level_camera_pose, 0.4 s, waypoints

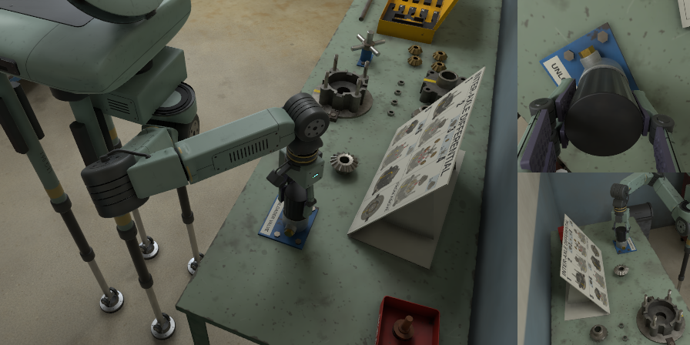R 87 779 633, 0 100 0, 63 0 -77, 56. Camera 865, 0 73 68, 100 0 0
R522695408500600500563500423056

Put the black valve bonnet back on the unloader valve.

R522695408500600500563500423070
